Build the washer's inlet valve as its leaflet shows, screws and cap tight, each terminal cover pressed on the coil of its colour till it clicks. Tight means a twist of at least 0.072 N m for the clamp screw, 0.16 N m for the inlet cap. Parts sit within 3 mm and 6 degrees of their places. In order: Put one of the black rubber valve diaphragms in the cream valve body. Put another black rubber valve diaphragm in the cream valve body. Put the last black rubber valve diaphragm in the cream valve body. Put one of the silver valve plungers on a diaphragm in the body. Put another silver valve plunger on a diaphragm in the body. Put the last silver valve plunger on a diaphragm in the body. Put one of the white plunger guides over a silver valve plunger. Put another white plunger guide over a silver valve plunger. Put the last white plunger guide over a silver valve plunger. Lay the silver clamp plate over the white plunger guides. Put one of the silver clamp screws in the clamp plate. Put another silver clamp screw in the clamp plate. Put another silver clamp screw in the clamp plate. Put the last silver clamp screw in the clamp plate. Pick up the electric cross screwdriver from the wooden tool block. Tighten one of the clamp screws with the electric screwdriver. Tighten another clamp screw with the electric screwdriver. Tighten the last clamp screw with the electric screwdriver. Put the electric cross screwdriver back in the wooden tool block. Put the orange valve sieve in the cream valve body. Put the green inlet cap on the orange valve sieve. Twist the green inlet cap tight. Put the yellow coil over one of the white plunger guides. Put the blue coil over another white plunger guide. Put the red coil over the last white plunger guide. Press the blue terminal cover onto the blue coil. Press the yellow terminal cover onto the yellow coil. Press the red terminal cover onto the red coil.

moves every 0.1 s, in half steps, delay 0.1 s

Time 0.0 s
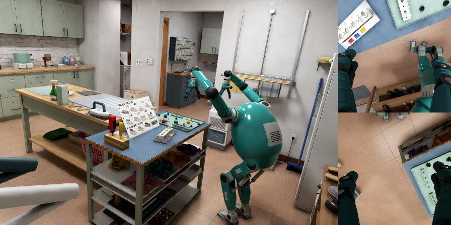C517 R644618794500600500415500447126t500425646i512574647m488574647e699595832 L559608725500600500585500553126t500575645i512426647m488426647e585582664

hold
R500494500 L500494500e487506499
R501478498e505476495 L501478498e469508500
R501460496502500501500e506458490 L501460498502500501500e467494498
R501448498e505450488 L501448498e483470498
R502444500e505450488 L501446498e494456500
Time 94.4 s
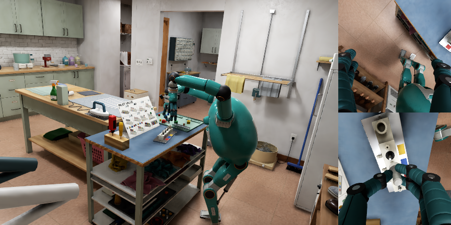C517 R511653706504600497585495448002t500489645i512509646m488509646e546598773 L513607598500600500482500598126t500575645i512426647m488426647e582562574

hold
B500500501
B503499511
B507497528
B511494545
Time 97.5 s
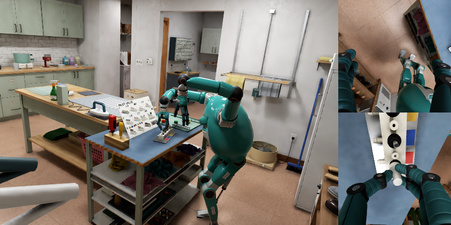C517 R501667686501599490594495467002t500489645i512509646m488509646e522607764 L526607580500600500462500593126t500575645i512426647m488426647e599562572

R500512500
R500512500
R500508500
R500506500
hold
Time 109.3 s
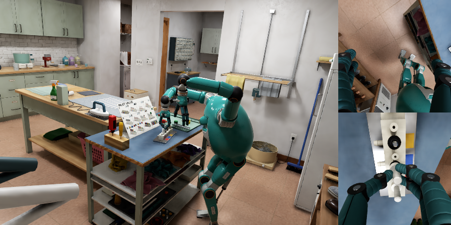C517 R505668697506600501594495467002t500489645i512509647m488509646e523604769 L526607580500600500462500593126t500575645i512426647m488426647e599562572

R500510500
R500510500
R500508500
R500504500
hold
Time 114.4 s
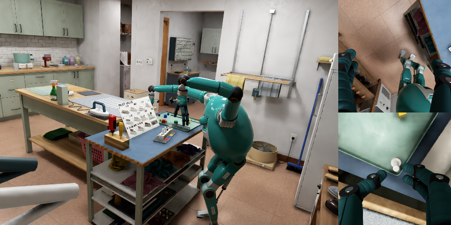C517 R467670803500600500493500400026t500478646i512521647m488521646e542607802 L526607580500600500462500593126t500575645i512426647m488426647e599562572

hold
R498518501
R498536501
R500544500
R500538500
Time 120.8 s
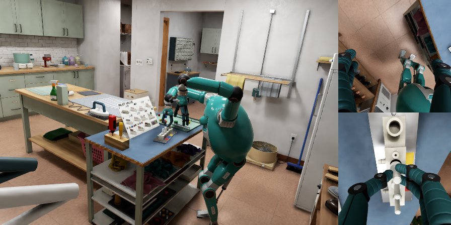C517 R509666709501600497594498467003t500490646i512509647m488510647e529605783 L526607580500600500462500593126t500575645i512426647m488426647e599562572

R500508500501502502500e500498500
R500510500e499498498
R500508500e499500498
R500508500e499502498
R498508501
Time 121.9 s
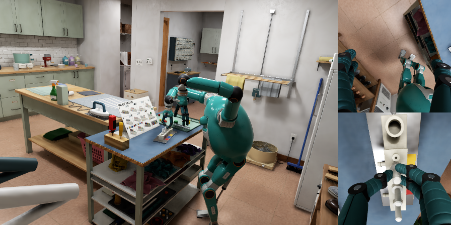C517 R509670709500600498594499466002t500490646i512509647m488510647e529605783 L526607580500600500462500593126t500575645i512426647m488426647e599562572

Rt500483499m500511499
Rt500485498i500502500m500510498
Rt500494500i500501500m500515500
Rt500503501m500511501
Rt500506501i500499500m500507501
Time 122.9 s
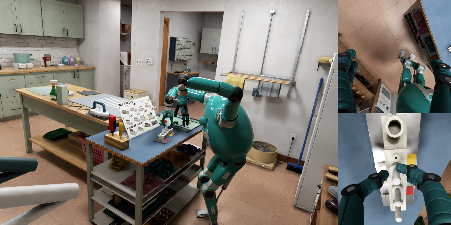C517 R509670709500600498594499466021t500481645i512510646m488529646e529605783 L526607580500600500462500593126t500575645i512426647m488426647e599562572

R500448504500504500500t500486500i500522500m500503500
R501446537502522499500t500483500i500524500m500508500
R504462572502542499500t500488500i500516500
R507490604500560500500
R510514620502574499500m500502500e573492594
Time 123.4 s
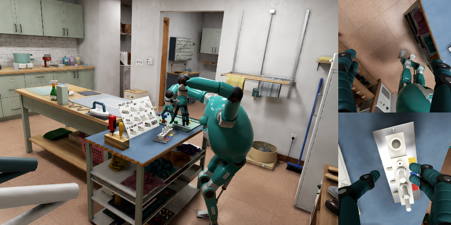C517 R510660720499600498585500447052t500464646i512534647m488535646e533600789 L526607580500600500462500593126t500575645i512426647m488426647e599562572

R510526628502582499500e581492587
R510526628502582499500e585494577
R510526620502576499500e583496567
R509524611502568499500e576496552
R506522599502554499500e566496539
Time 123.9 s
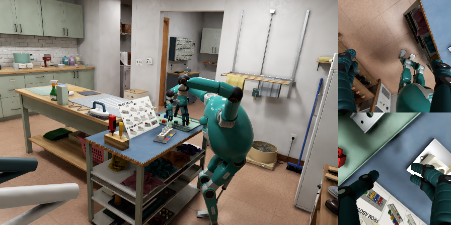C517 R512666753499600499528500404055t500464646i512536647m488535646e555599812 L526607580500600500462500593126t500575645i512426647m488426647e599562572

R506520583502540499500e555494529
R503510547502522499500
hold
R500500500
R500500500500500500500
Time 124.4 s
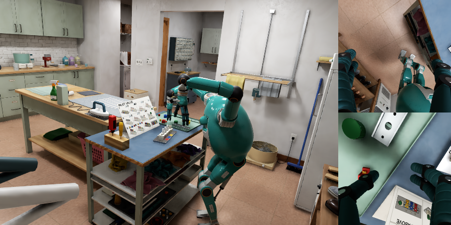C517 R513670767500600500503500400055t500464646i512536647m488535646e566598818 L526607580500600500462500593126t500575645i512426647m488426647e599562572

hold
B500500499
B502504493
B506511482
B510518470
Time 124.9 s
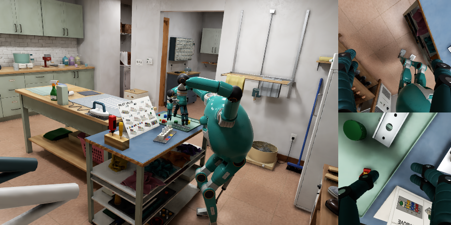C517 R514670768500600500502500400055t500464646i512536647m488535646e567598818 L524606581500600500464500593126t500575645i512426647m488426647e598562571

B513524460
B516529452
B518532447
B518532446
B517530449
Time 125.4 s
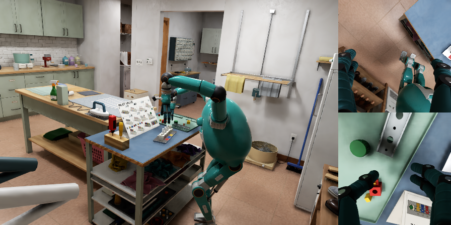C517 R520669770500600500485500401055t500464646i512536647m488535646e580598812 L499607584500600500480500598126t500575645i512426647m488426647e573562563

B516526454
B513521463
B508515474
R501500501 B504508487
B501504493
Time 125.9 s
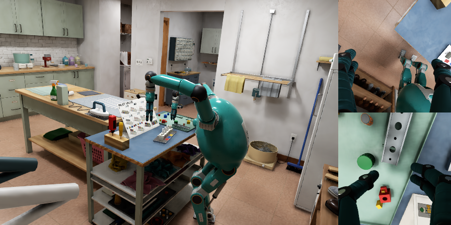C517 R525670771500600500471500404055t500464646i512536647m488535646e592598804 L478607590500600500493500600126t500575645i512426647m488426647e546562559

B501507490
B502514480
B504522471
B505527463
B506531457
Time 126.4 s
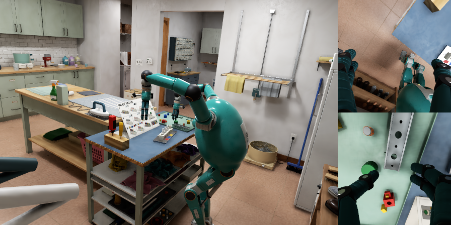C517 R530670770500600500465500406055t500464646i512536647m488535646e598598799 L471607593500600500500500600126t500575645i512426647m488426647e537562557

B507533453
B507534453
B507532455
B506529459
B505524465
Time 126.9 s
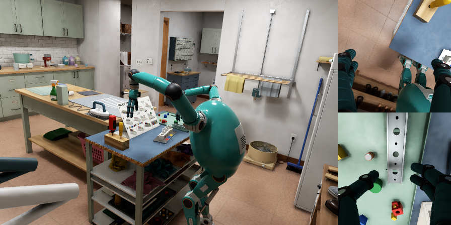C517 R540669766500600500449500414055t500464646i512536647m488535646e611598783 L451607601500600500517500598126t500575645i512426647m488426647e511562555

B503519473
B502512483
hold
hold
hold
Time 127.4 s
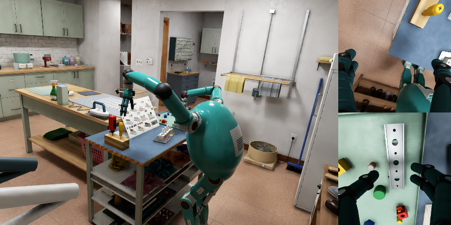C517 R544669763500600500444500417055t500464646i512536647m488535646e617598774 L444607605500600500524500597126t500575645i512426647m488426647e498562555

hold
hold
hold
hold
hold
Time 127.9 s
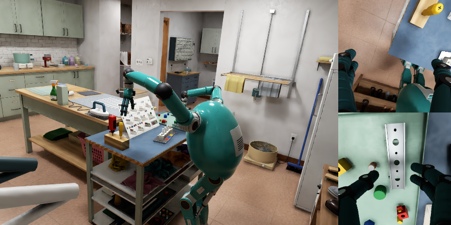C517 R544669764500600500444500417055t500464646i512536647m488535646e617598774 L444607605500600500524500597126t500575645i512426647m488426647e498562555

R497524497
R493548495500498500500
R493560495
R496556498
R500548500501500503500
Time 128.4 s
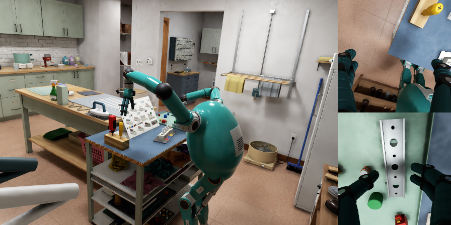C517 R543679763500600500444500417055t500464646i512536647m488535646e615601775 L444607605500600500524500597126t500575645i512426647m488426647e498562555

R500536500
R501520498
hold
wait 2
Rt500505500i500495500m500495500
hold
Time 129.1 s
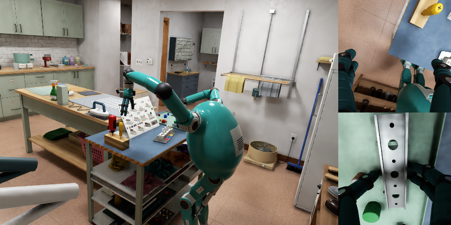C517 R543686763499600500444500417055t500464646i512536647m488535646e614604775 L444607605500600500524500597126t500575645i512426647m488426647e498562555

Rt500505500i500495500m500495500
Rt500505500i500495500m500495500
Rt500505500i500495500m500495500
Rt500506500i500495500m500495500
Rt500501500i500495500m500499500
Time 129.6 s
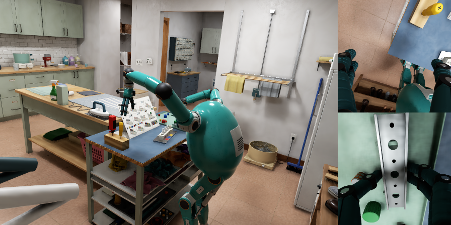C517 R543686763499600500444500417040t500471646i512529647m488528647e614604775 L444607605500600500524500597126t500575645i512426647m488426647e498562555

Rt500508498i500495499m500495499
Rt500516495i500489497m500489497
Rt500522492i500484495m500484495
hold
Rt500521493i500483495m500483496
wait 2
R500474500500496500500
R497448497500490500500
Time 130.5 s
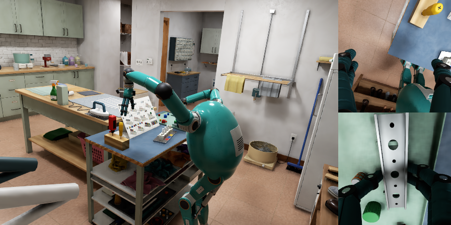C517 R543685763499600500445500417036t500473645i512527647m488527647e614604775 L444607605500600500524500597126t500575645i512426647m488426647e498562555

R484428476500472500500
R471424451498454499500
R455436425499438497500e444486505
R444454405501430498500e418490505
R439462397500424500500e403496499
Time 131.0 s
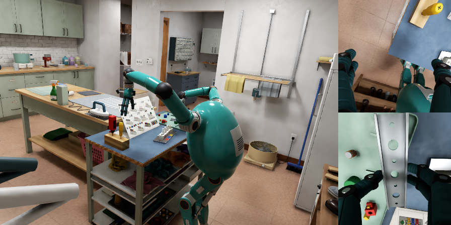C517 R536668751500600500480500402036t500473645i512527647m488527647e609599775 L444607605500600500524500597126t500575645i512426647m488426647e498562555

R440464395498420499500e395496491
R439460397500416500500
R441466397500416500500
R441466397498420499500
R441464397497424501500
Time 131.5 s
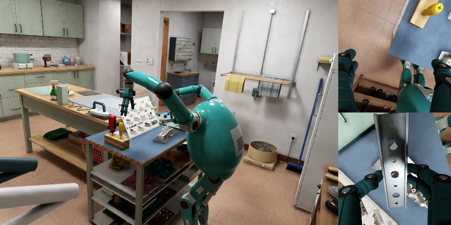C517 R520658722500600500553500415036t500473645i512527647m488527647e580598772 L444607605500600500524500597126t500575645i512426647m488426647e498562555

R446468406499430502500e404484449
R453476415500440500500
R459496431500452500500
R468516446499464502500
R483534469499474502500
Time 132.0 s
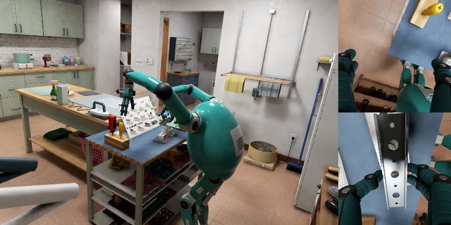C517 R507653700501600500590500457036t500473645i512527647m488527647e556597759 L444607605500600500524500597126t500575645i512426647m488426647e498562555

R494538489499484502500
R501524498499492502500
R502508501
R499500502500500500500
hold
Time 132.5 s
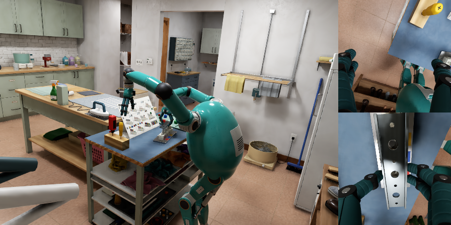C517 R506659697500600500594500467036t500473645i512527647m488527647e552601757 L444607605500600500524500597126t500575645i512426647m488426647e498562555

R500502500
R499510502500502500500
R498516504
R498512504
hold
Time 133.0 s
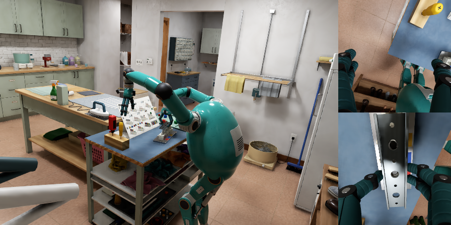C517 R506662698500600500594500466036t500473645i512527647m488527647e552602757 L444607605500600500524500597126t500575645i512426647m488426647e498562555

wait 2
R500502500
R500506500
R500510500
R500510500
R501510498
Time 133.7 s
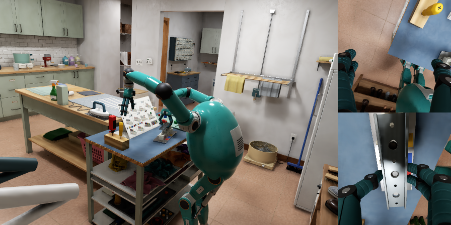C517 R506663698500600500594500466036t500473645i512527647m488527647e552603757 L444607605500600500524500597126t500575645i512426647m488426647e498562555

R501512498
R500512500
R500510500
R500510500
R500512500m500483494
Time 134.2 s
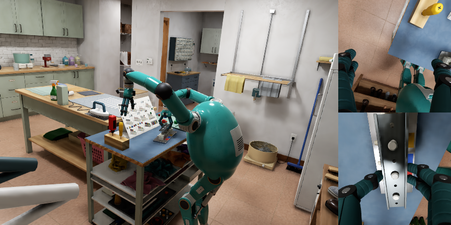C517 R506666697500600500594500466036t500473645i512527647m488527647e551605757 L444607605500600500524500597126t500575645i512426647m488426647e498562555

R500512500
R500510500
R500510500
R500510500
R500510500
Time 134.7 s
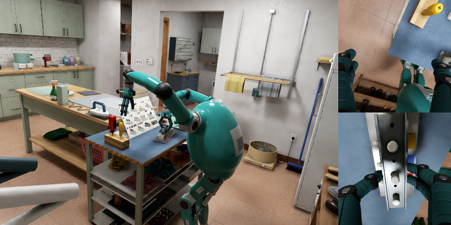C517 R506669698500600500594500466036t500473645i512527647m488527646e551607757 L444607605500600500524500597126t500575645i512426647m488426647e498562555

R500510500
R500508500e500498500
R500504500
hold
hold
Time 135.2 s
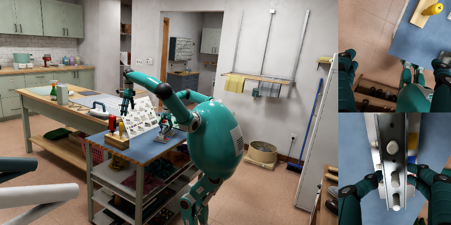C517 R506672698500600500594500466036t500473645i512527647m488527646e551607757 L444607605500600500524500597126t500575645i512426647m488426647e498562555

Rt500519494m500484495
Rt500509497i500492498m500492498
Rt500499500i500501500m500501500
Rt500499500i500502500m500502500
R500500500t500498500i500503500m500503500
Rt500497500i500504500m500503500
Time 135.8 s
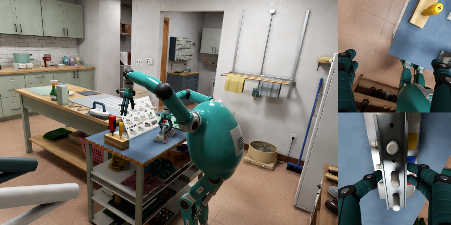C517 R506672698500600500594500466040t500471646i512528647m488528646e551607757 L444607605500600500524500597126t500575645i512426647m488426647e498562555

Rt500494500i500505500m500505500
Rm500504500
Rt500497500
hold
hold
hold
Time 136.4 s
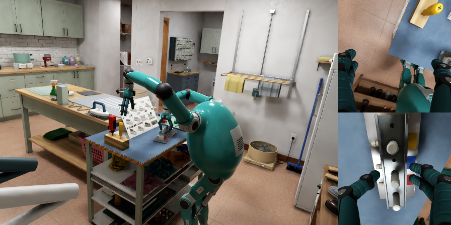C517 R506672698500600500594500466051t500465645i512534647m488533646e551607757 L444607605500600500524500597126t500575645i512426647m488426647e498562555

R500484500
R500466500
R500448500
R500444500
R500462500
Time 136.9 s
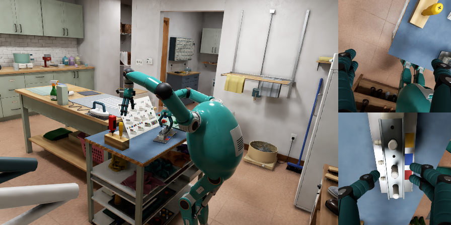C517 R506664697500600500594500466051t500465645i512534647m488533646e551604757 L444607605500600500524500597126t500575645i512426647m488426647e498562555

hold
hold
hold
R522490526500520500500t500508500i500491500m500492500
R542482554500544500500t500512500i500488500m500488500e561480541
R563488578500562500500t500512500i500488500m500488500e590480555
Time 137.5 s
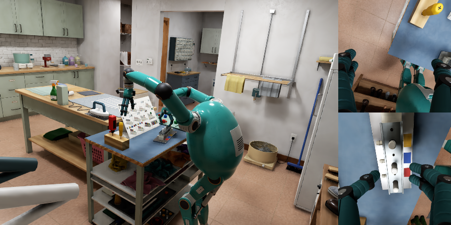C517 R507660699500600500592500461048t500467646i512532647m488532646e554601759 L444607605500600500524500597126t500575645i512426647m488426647e498562555

R573500591500572500500t500512500i500488500m500488500e608490558
R577508597499580497500t500503499i500497499m500498499e617492551
R577504597501586498500t500510497i500492498m500493498
R577504597501592498500t500501500i500499500m500499500
R577504597500596500500t500508498i500494499m500494499
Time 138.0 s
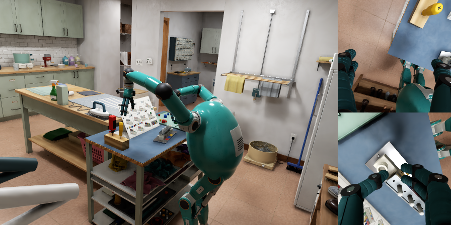C517 R526659724500600500547500412019t500482644i512518646m488518646e583597772 L444607605500600500524500597126t500575645i512426647m488426647e498562555

R577506597500598500500t500499502i500499501m500500502
R577506597501598498500t500502500i500497500m500498500
R577506597501600498500t500509496i500492497m500493497
R577506597501600498500t500498500i500501500m500499500
R577506597501600498500t500495502m500502501
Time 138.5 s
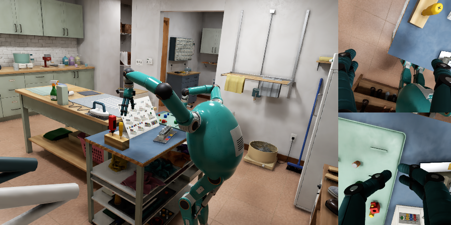C517 R546661750500600500458500409007t500488644i512512645m488513645e618595773 L444607605500600500524500597126t500575645i512426647m488426647e498562555

R577506597501600498500i500505502
R577506597500598500500
R576504599502594501500
R577504597503590499500
R576506594501584498500
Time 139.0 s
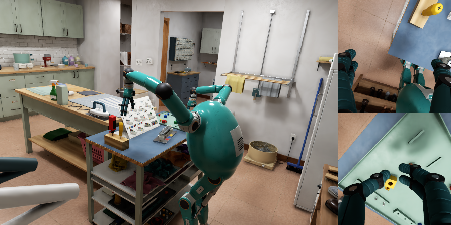C517 R567662777500600500402500479014t500484646i512515647m488515646e640592764 L444607605500600500524500597126t500575645i512426647m488426647e498562555

R570506587500574500500
R563506578502564501500e520502489
R553510565503552499500
R541516554501540498500
R527530533501528498500
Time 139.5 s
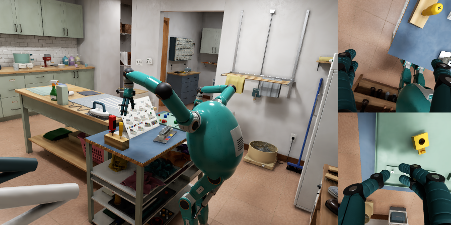C517 R584664799499600500410499543014t500484646i512515647m488515646e647591760 L444607605500600500524500597126t500575645i512426647m488426647e498562555

R511534515502518501500
R504522506
hold
hold
hold
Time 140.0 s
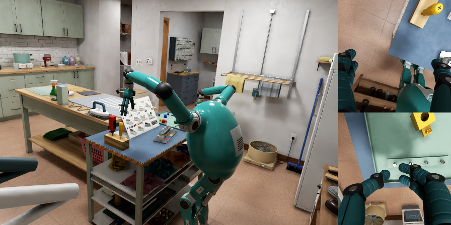C517 R588670804500600500417500556014t500484646i512515647m488515646e646591760 L444607605500600500524500597126t500575645i512426647m488426647e498562555

R498520499
R498542499
R501552498
R500548500
R500540500
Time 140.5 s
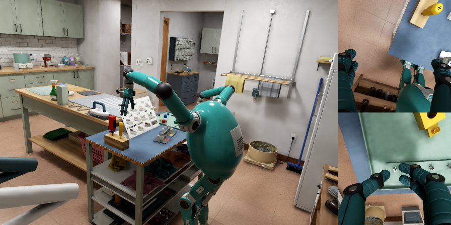C517 R588678804500600500417500556014t500484646i512515647m488515646e644592762 L444607605500600500524500597126t500575645i512426647m488426647e498562555

R500530500
R500518500
hold
hold
hold
Rt500507500i500515500m500495500
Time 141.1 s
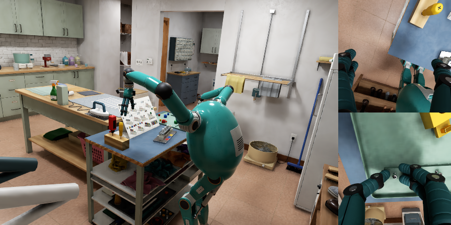C517 R588684804500600500417499556014t500484646i512515647m488515646e643593763 L444607605500600500524500597126t500575645i512426647m488426647e498562555

hold
Rt500506500i500516500m500495500
hold
Rt500502500
Rt500503499m500497500
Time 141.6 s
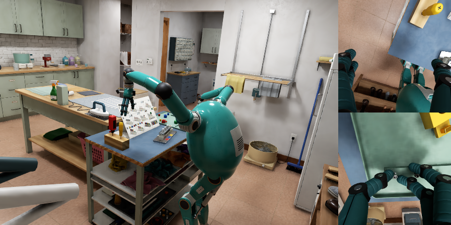C517 R588684804499600500417499556014t500490646i512533647m488511647e643593763 L444607605500600500524500597126t500575645i512426647m488426647e498562555

Rm500496500
Rt500503498m500495499
Rt500503498m500494499
Rm500493498
hold
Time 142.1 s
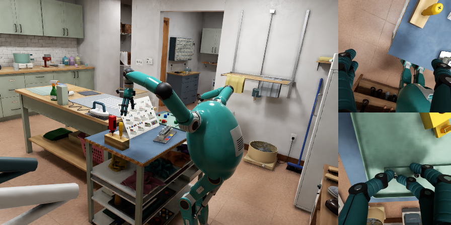C517 R587684804499600500417499556013t500491645i512534647m488510648e643593763 L444607605500600500524500597126t500575645i512426647m488426647e498562555

hold
R501490498
R501478498
R500464500
R498460499
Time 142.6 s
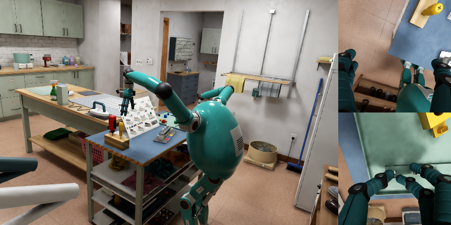C517 R588681803499600500417499556013t500491645i512534647m488509648e643592763 L444607605500600500524500597126t500575645i512426647m488426647e498562555

R497472501498500499500
R500490500
hold
R500500500
R499496497
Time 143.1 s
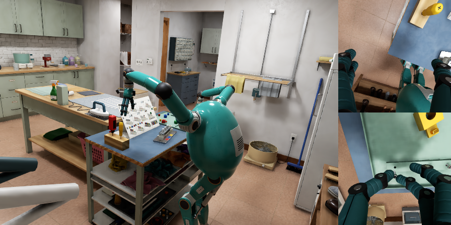C517 R588676804500600500417500556013t500491645i512534647m488509648e644592762 L444607605500600500524500597126t500575645i512426647m488426647e498562555

R489476485500498500500
R475458466
R453462435500496500500
R434476410497496501500
R424486397497494501500
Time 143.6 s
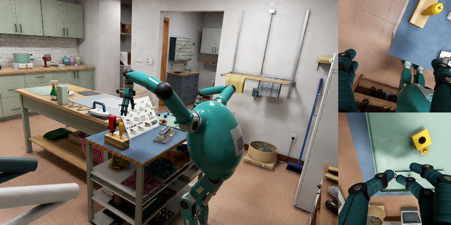C517 R580669793500600500416500554013t500491645i512534647m488509648e646591761 L444607605500600500524500597126t500575645i512426647m488426647e498562555

R423488394497494501500
R423488394495494502500
R424488395495494502500
R423488392495494502500
R423488392497494503500
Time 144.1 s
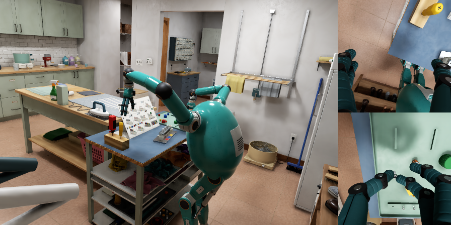C517 R560665764498600497413500549013t500491645i512534647m488509648e637593766 L444607605500600500524500597126t500575645i512426647m488426647e498562555

R423488394497494503500e409510532
R423488394495492502500e393506527
R423488394496492500500e382508523
R425488393497494501500e375508513
R425488393497494503500e372506501
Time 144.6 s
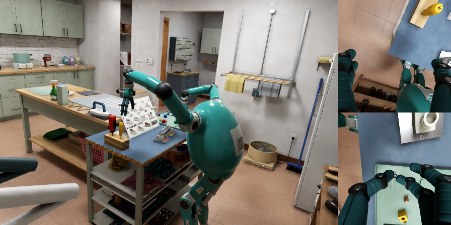C517 R540662735497600494410500544013t500491645i512534647m488509648e610596774 L444607605500600500524500597126t500575645i512426647m488426647e498562555

R423488394497492503500e367498486
R423488394495492502500
R423488394495494502500
R424488395497494503500
R424488395497494503500
